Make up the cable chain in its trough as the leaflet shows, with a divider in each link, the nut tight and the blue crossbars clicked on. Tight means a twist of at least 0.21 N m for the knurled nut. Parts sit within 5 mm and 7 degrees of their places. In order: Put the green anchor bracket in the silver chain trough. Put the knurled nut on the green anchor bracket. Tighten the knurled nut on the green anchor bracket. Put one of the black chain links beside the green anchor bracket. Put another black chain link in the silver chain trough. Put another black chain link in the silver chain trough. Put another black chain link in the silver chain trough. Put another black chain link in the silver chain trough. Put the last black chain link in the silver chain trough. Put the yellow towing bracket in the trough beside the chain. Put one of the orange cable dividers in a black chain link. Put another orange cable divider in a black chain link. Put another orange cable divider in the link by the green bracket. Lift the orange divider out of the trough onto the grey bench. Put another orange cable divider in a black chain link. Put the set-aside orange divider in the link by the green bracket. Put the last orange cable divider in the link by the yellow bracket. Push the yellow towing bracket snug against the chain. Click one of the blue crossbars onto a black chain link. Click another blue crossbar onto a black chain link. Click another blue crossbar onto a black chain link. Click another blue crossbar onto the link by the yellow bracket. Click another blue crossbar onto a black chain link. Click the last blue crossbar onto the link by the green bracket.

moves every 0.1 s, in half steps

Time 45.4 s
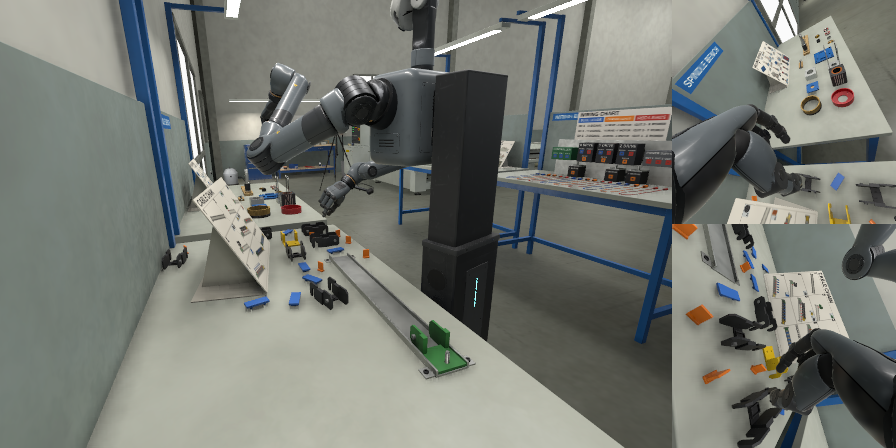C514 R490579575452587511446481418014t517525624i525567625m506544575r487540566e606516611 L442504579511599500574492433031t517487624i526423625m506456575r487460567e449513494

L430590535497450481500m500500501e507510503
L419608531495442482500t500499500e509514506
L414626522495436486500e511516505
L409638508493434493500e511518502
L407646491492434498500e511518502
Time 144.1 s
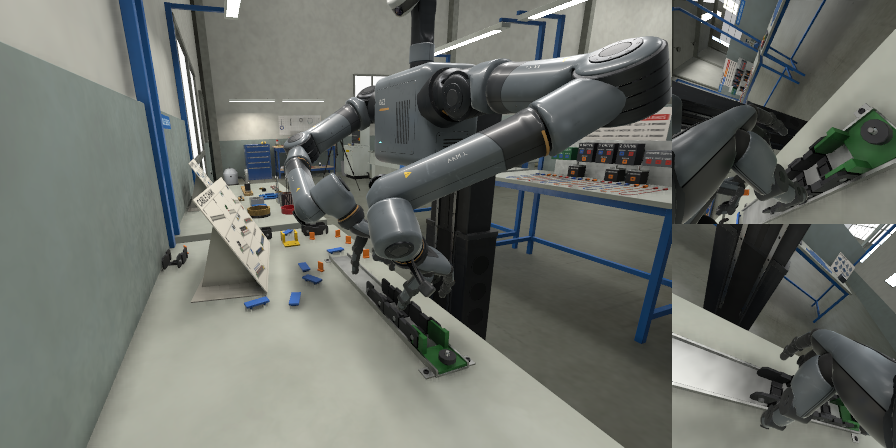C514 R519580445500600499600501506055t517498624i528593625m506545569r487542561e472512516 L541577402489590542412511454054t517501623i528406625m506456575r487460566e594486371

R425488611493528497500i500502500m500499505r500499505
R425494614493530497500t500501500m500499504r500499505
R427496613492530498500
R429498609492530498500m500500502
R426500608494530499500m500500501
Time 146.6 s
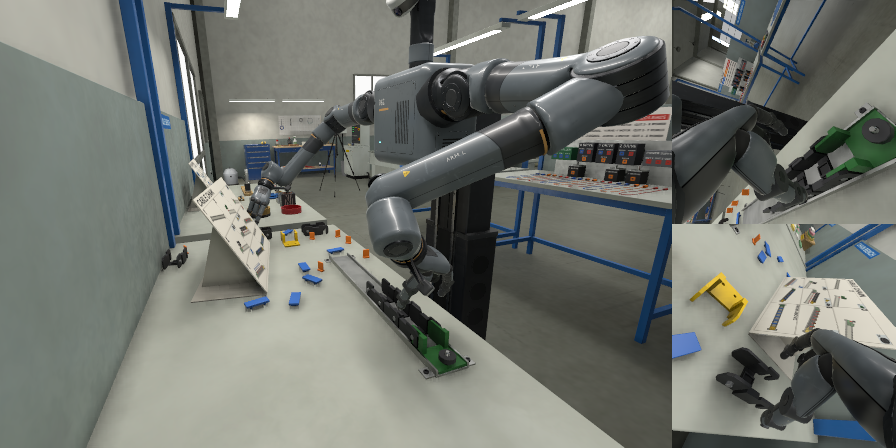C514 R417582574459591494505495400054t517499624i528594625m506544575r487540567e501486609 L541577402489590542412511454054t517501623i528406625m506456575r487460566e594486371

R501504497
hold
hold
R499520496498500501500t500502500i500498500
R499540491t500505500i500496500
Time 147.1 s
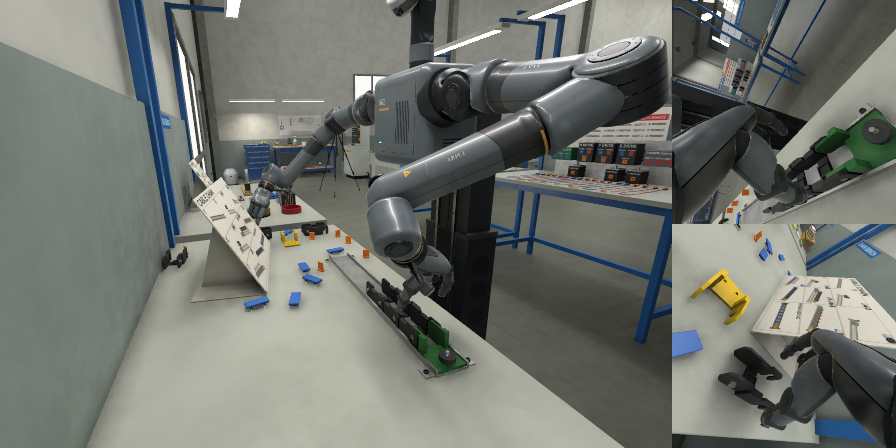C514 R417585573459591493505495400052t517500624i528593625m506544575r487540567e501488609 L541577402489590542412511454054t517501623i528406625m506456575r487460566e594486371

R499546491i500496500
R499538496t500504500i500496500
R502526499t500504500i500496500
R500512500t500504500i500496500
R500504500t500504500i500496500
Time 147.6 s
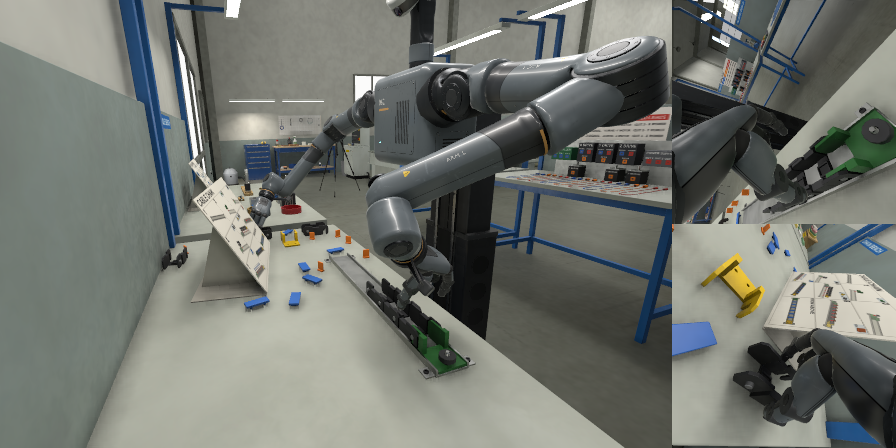C514 R416592572459591493505495400042t517506624i527586625m506544575r487540567e499496607 L541577402489590542412511454054t517501623i528406625m506456575r487460566e594486371

Rt500503500i500496500
R500500500t500503500i500496500
Ri500495500
Rt500502500i500495500
Rt500502500i500499500
Rt500504500i500495500
Rt500514499i499485498m500500497r500500497
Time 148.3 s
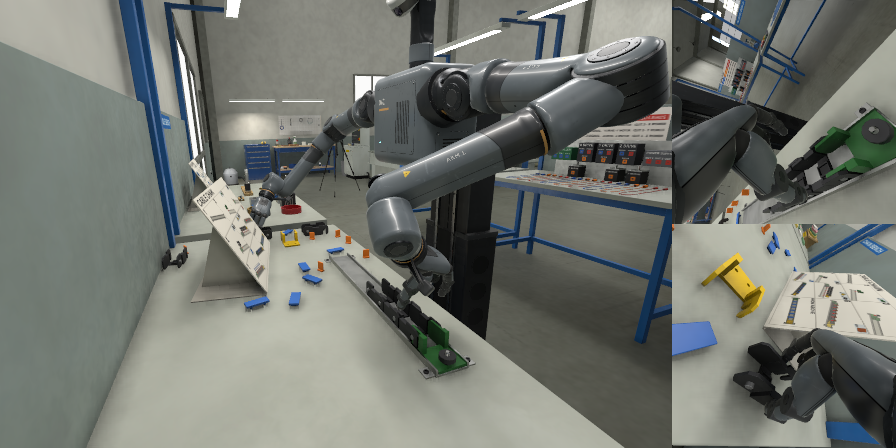C514 R416592572459591493505495400036t517510624i527581625m506544575r487540567e499496607 L541577402489590542412511454054t517501623i528406625m506456575r487460566e594486371

R502490499t501524497i498476495
R502470499t502526496i498475494m500500497r500500497
R515446494502494499500t504528495i498474493m500500497r500500497
R539426486507486496500m500500497r500500497
R561424473510476493500i498473493m500500497r500500497
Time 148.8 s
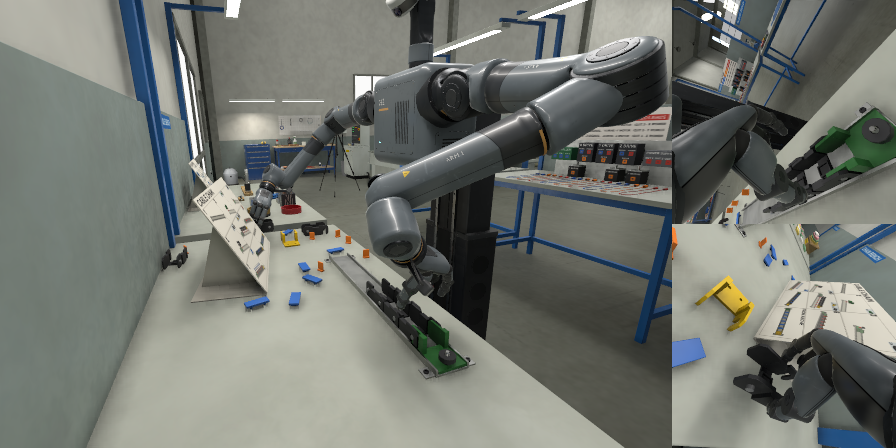C514 R420582571460591494510497400033t515512623i526579625m506544570r487540562e502485610 L541577402490590542412511454054t517501623i528406625m506456575r487460566e594486371

R584436460512468492500m500500497r500500497
R598452453514460493500
R604466446514456493500m500500497r500501497
R605478441513456494500
R603486438512456497500
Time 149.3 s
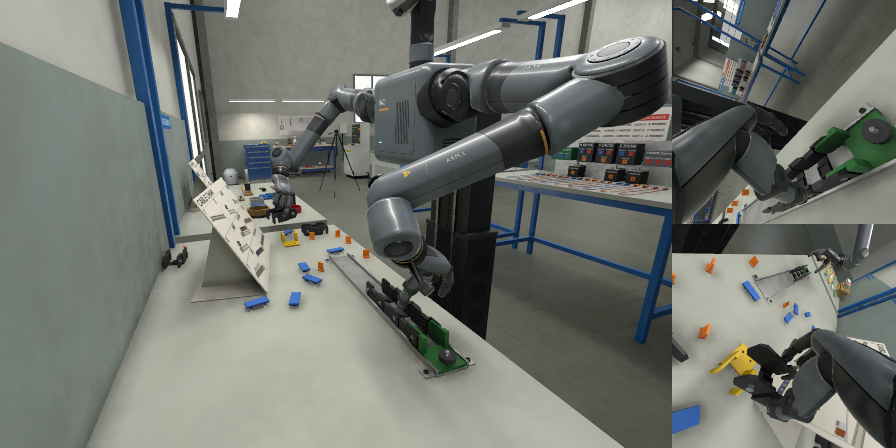C514 R447570557468594493544508411033t515511623i526578625m506544566r487541557e506465610 L541577402489590542412511454054t517501623i528406625m506456575r487460566e594486371

R603488435511454498500t506527495m500501498r500501499
R601492432509454499500
R596496428507456500500
R594498424506456501500
R590500422504456502500
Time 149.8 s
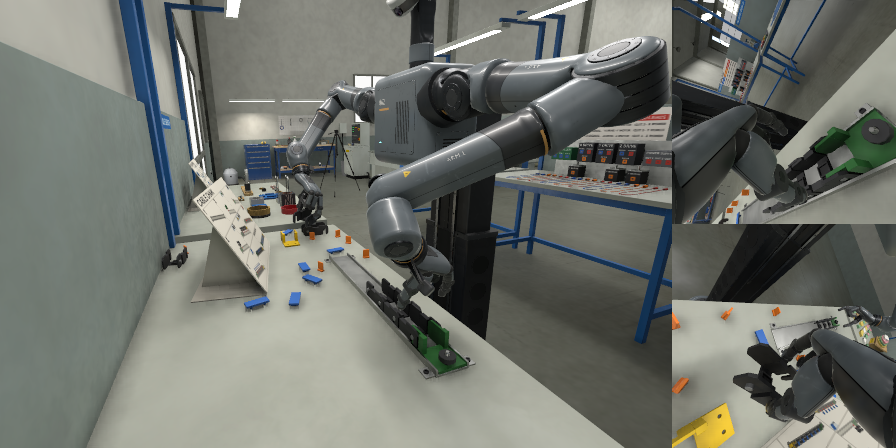C514 R474568537472595488577515438034t516511623i526578625m506545564r486542556e505464609 L541577402489590542412511454054t517501623i528406625m506456575r487460566e594486371

R586502417504458502500
R583504412501458502500e456584489
R578506411498460501500e447594475
R574506406497462502500e441604460
R571508401496462501500
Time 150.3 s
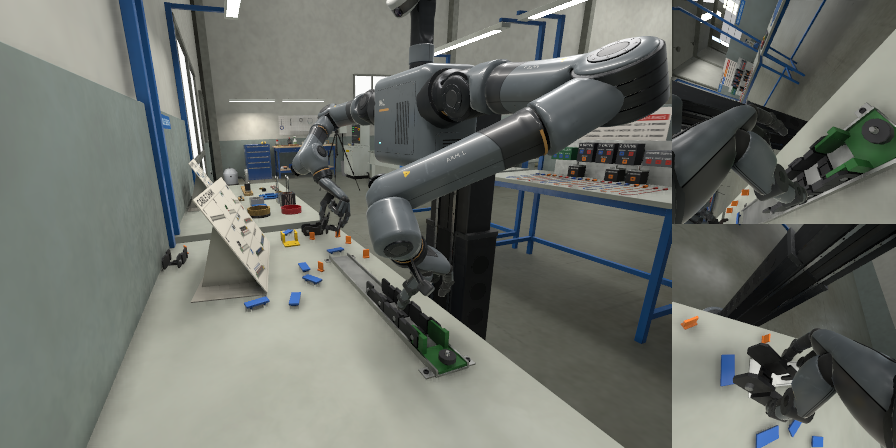C514 R497570512477595477595517472034t516511623i526578625m506545564r486542556e493488605 L541577402489590542412511454054t517501623i528406625m506456575r487460566e594486371

R565508400494464499500
R561508398493468500500
R558510393492470498500
R553512389491470497500
R549512387489474495500
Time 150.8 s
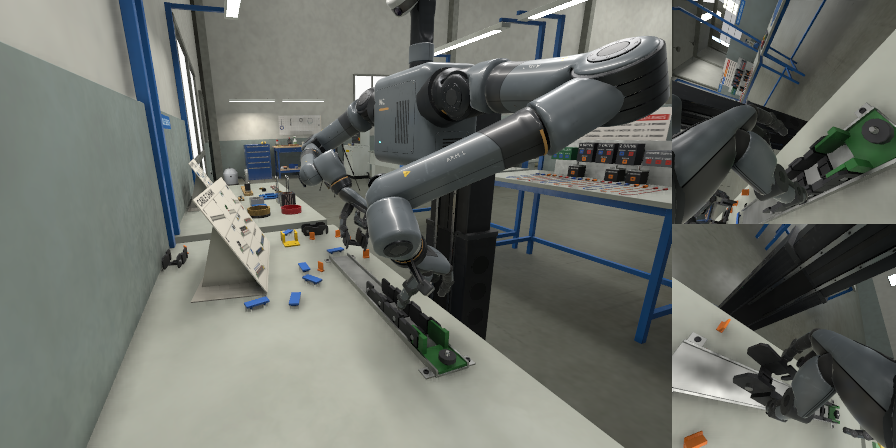C514 R514573482487593465599515503034t516511623i526578625m506545564r486542556e479516578 L541577402489590542412511454054t517501623i528406625m506456575r487460566e594486371

R543512386491478494500
R536516389490480492500
R528522392490484492500
R519522417493490493500
R510516454
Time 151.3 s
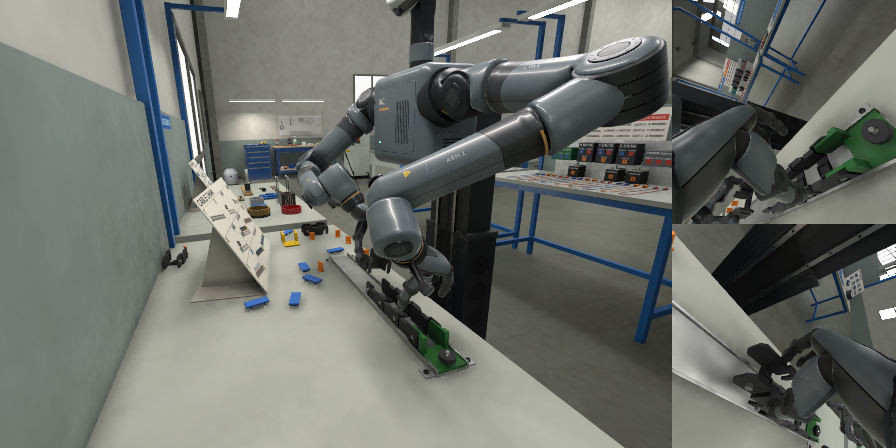C514 R523579453499590457598510519034t516511623i526578625m506545564r486542556e478528547 L541577402489590542412511454054t517501623i528406625m506456575r487460566e594486371

R502508484496500498500
R499502498
hold
hold
hold
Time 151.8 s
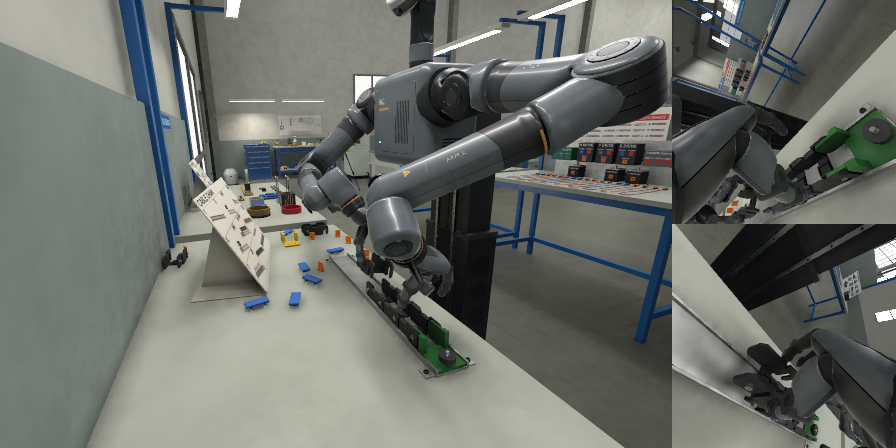C514 R523580451500590456598509519034t516511623i526578625m506545564r486542556e478529546 L541577402489590542412511454054t517501623i528406625m506456575r487460566e594486371

R500500500501502502500t506528495r500501500
R501502502504504502500
R501504502504504502500
R501506502503502501500
R501510502
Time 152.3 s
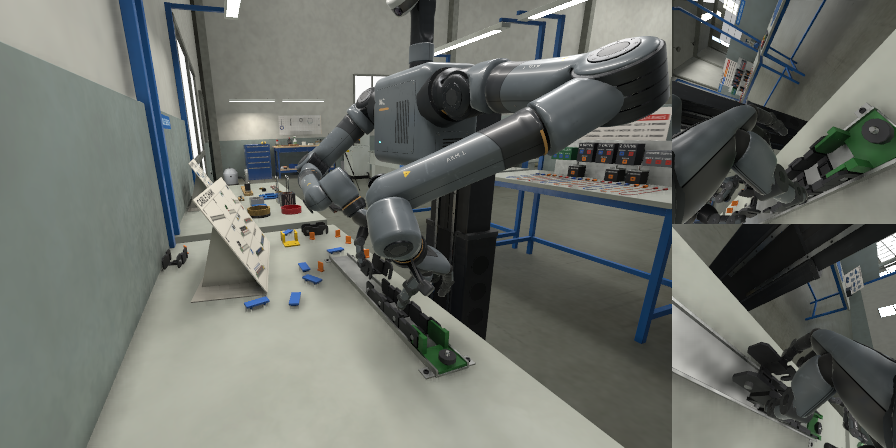C514 R523581451498591458598510517034t518511624i526578625m506545564r486543556e478529545 L541577402489590542412511454054t517501623i528406625m506456575r487460566e594486371

R500512500
R497508499
R494504499
R491500497502500499500
R491500497503500491500
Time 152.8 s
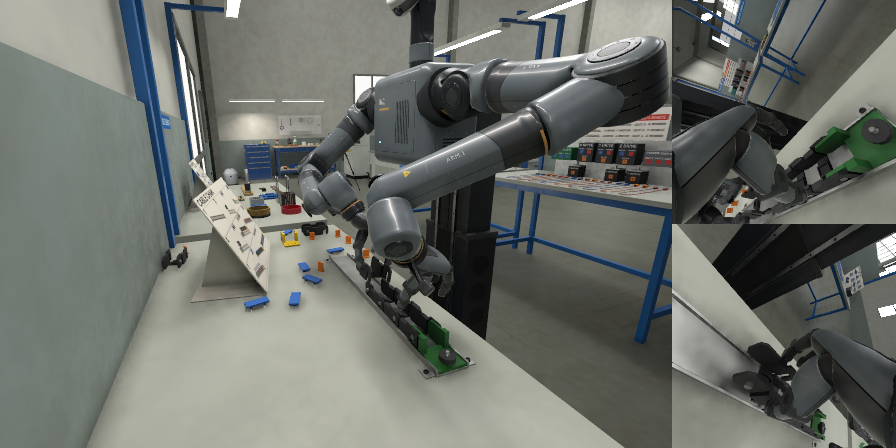C514 R522583451498591458598510517034t518511624i526579625m506545564r486543556e478529545 L541577402489590542412511454054t517501623i528406625m506456575r487460566e594486371

R491504497505500482500
R491508497507500481500
R491508497507500481500t503528495
R494510499504500488500
R500510500502500496500
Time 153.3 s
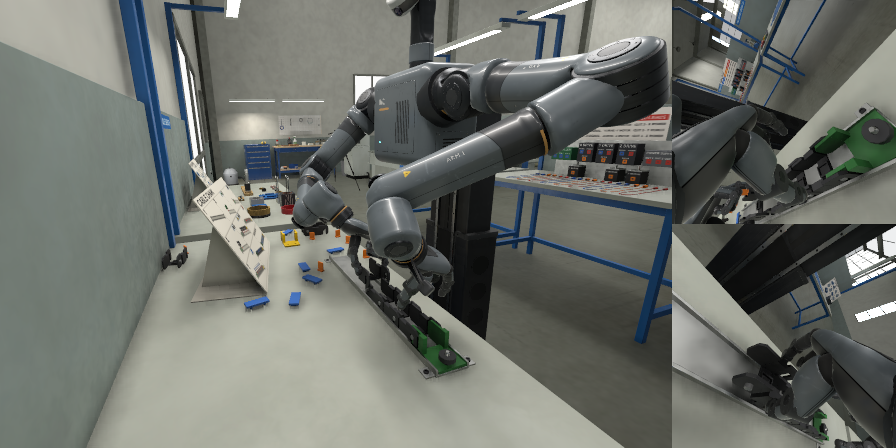C514 R521585451513592463598493517034t516511623i526579625m506545564r486543556e481531544 L541577402489590542412511454054t517501623i528406625m506456575r487460566e594486371

R506510501
R506510501
R503510501
R501510502
R501510502
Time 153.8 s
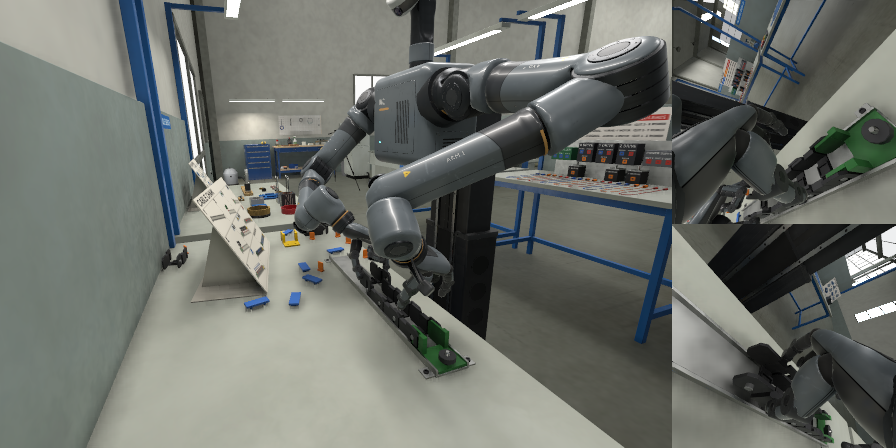C514 R521588451513592463598493517034t516511623i526578625m506545564r486543556e482532544 L541577402489590542412511454054t517501623i528406625m506456575r487460566e594486371

R500510500
R500510500
R500512500
R500510500
R500510500
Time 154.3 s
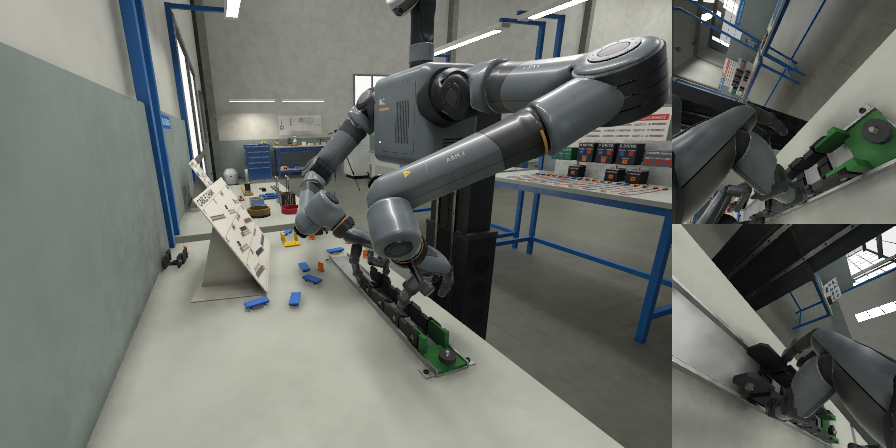C514 R521591451513592463598493517034t516511623i526578625m506545564r486543556e482533543 L541577402489590542412511454054t517501623i528406625m506456575r487460566e594486371

R498512501
R498512501
R500508500
hold
Rt506527495
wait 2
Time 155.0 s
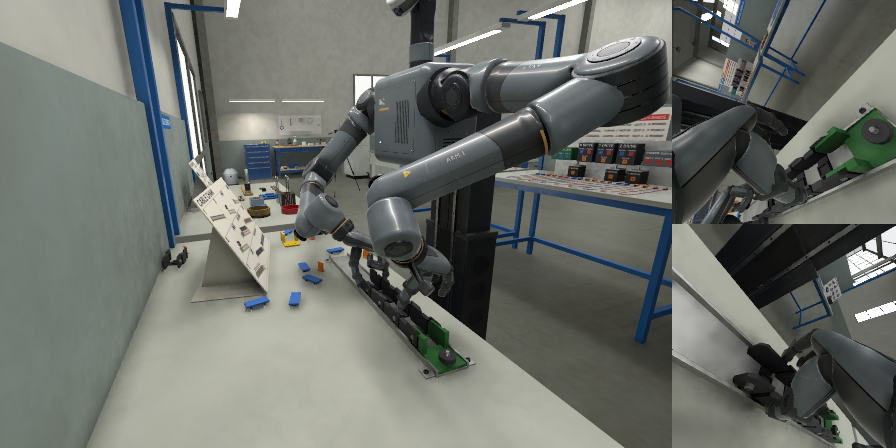C514 R521593451513592463598493517036t516510623i526579625m506545564r486543556e483534543 L541577402489590542412511454054t517501623i528406625m506456575r487460566e594486371

R500502500t503514499i499486498
Rt499500500i500500501
R500500500t500499500i500501500
R502496499t500499500i500501500
R502480499t500499500i500501500
R501462504t500498500i500502500
R493448522500496500500t501493500i501509500m500499504r500498504
R486444543501492502500t500489500i501513500m500500506r500497506
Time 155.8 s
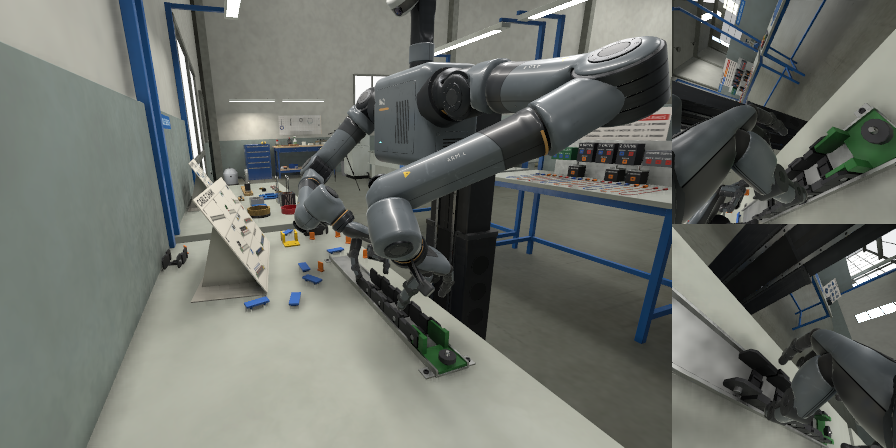C514 R521585452513592464598493518042t516506623i527584625m506545565r486543557e480531545 L541577402489590542412511454054t517501623i528406625m506456575r487460566e594486371

R474454576502486506500t500492500m500500506r500498507
R466468603504478509500t500496500m500500506r500499506
R461480613503476512500m500499505
R460488616502476513500r500500502
R462492618502474513500m500500502r500500501
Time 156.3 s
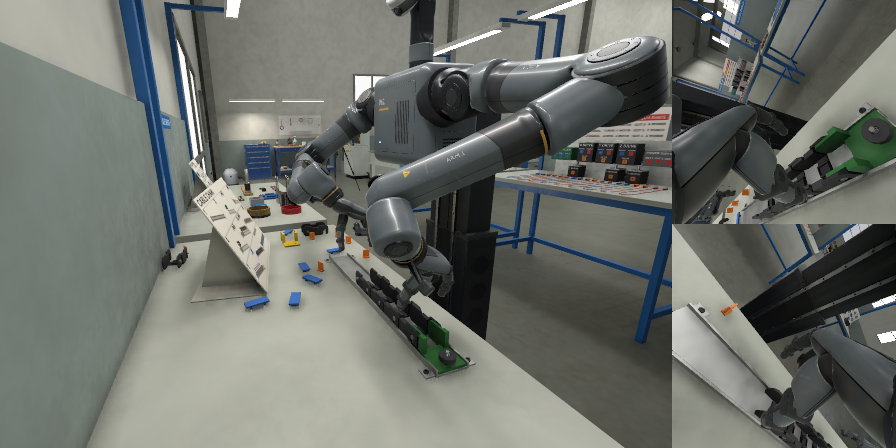C514 R512576479511594467593502536054t516498623i528594625m506544574r487540566e475519566 L541577402489590542412511454054t517501623i528406625m506456575r487460566e594486371

R460496619501474516500
R460500619501474516500
R462500618502472513500
R460502619502470513500
R460502619500468514500
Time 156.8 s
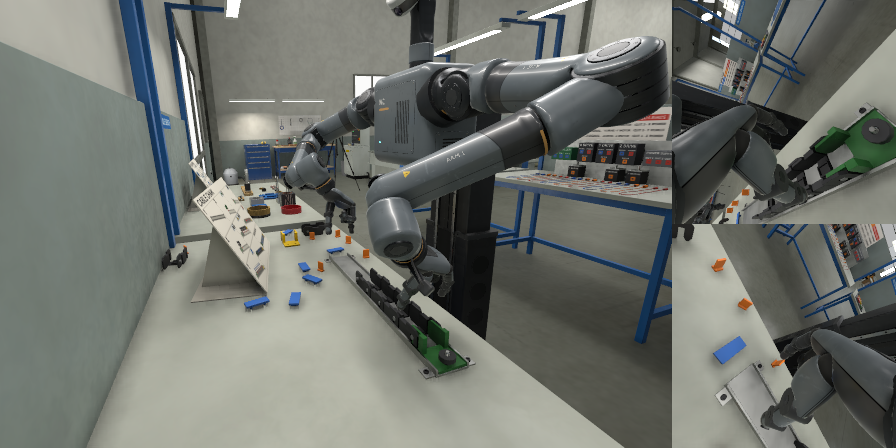C514 R501575512506595468580514558055t516498623i528594625m506544575r487540566e480501590 L541577402489590542412511454054t517501623i528406625m506456575r487460566e594486371

R460502619502466513500
R460504619503464512500
R459506617505460511500
R459506617507458510500
R460506616510456510500
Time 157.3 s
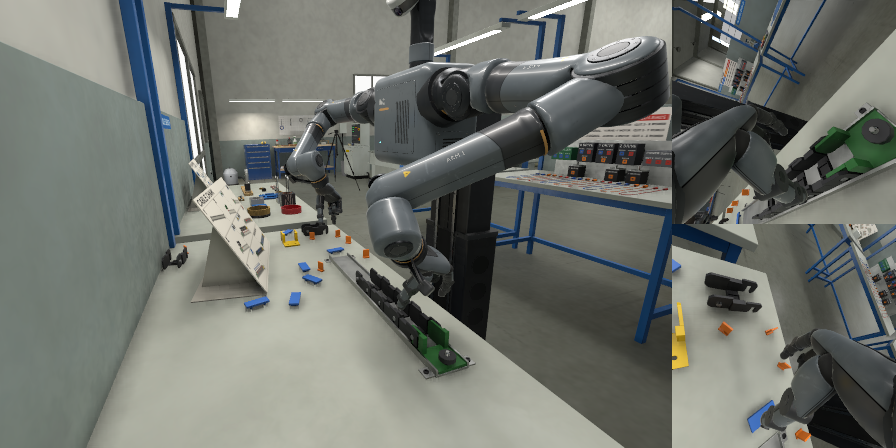C514 R491576545506596472553521582055t516498623i528594625m506544575r487540566e493479605 L541577402489590542412511454054t517501623i528406625m506456575r487460566e594486371

R460508616512454511500
R459510615518450512500
R459512615522446514500
R463518605525446515500
R466522593527448515500
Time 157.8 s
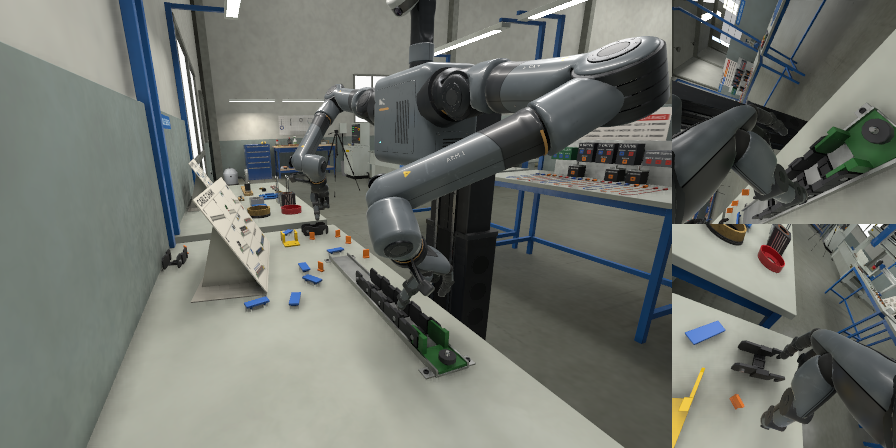C514 R480579577505599490505510599055t516498623i528594625m506544575r487540566e503466609 L541577402489590542412511454054t517501623i528406625m506456575r487460566e594486371

R479522558520466511500
R492516524509486506500
R497510507505496504500
hold
R501500497500500500500
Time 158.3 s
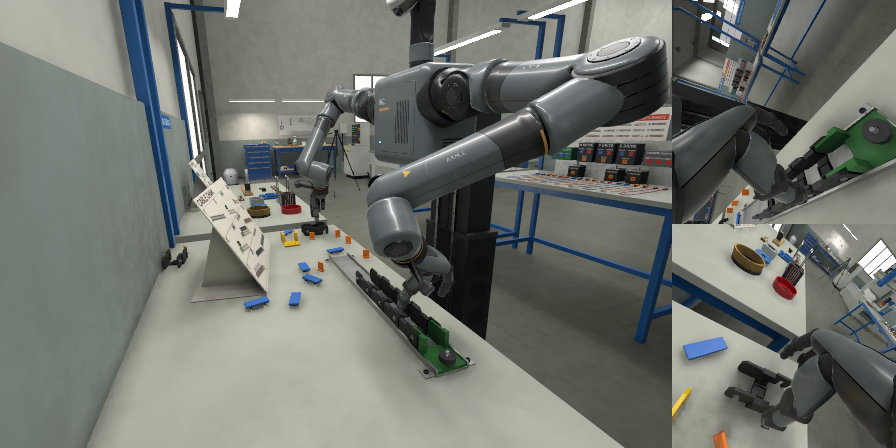C514 R477583585501600500488500599055t516498623i528594625m506544575r487540566e503468609 L541577402489590542412511454054t517501623i528406625m506456575r487460566e594486371

hold
R500500500
R500504500t500503500i500498500
R500520500t500505500i499496500
R503536501t500505500
